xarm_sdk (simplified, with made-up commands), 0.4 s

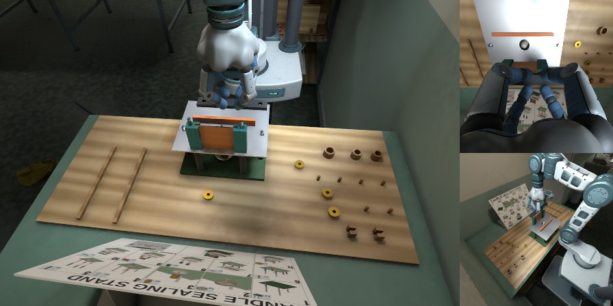R 489 -18 1130, 0 0 -100, 75 66 0, 25, tips 0 -22 156, 22 0 156, 0 22 156, -23 0 156. Base. Camera 927 31 1500, -61 -9 -78, -7 100 -6
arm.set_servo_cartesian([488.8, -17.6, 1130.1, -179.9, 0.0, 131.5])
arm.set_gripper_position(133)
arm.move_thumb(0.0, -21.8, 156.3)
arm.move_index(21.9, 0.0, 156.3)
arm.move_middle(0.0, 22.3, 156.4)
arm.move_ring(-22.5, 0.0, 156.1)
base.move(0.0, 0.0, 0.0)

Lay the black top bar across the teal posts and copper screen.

arm.set_servo_cartesian([502.8, -56.6, 1114.3, -180.1, -0.1, 131.4])
arm.set_gripper_position(55)
arm.move_thumb(0.0, -13.3, 152.4)
arm.move_index(7.5, 0.0, 149.3)
arm.move_middle(0.0, 7.9, 149.4)
arm.move_ring(-9.1, 0.0, 149.2)
